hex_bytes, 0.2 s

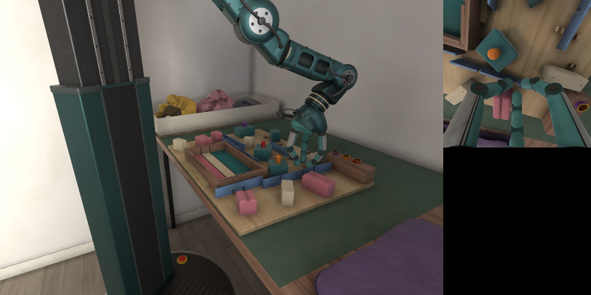R 229 308 651, -4 100 -2, 97 4 25, 18, tips 0 -18 153, 15 9 152, -15 9 152. Base. Camera 374, -1 37 93, 100 2 0

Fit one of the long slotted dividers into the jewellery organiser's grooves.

7D17D680B7DF801500E04800800800800800800800800800800800800
